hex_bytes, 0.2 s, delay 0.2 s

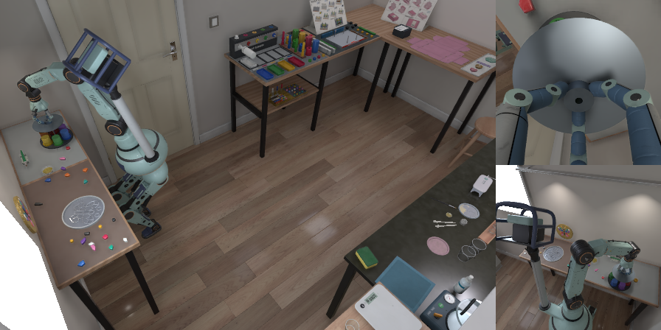R -1178 1268 1596, -1 100 1, -94 -1 35, 29, tips 0 -21 146, 19 11 146, -20 12 146. Base. Camera 1411, 1 71 70, 100 -1 0

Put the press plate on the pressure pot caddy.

7FC7FD816800800800E6B8008008008008008008077F47F9800800800
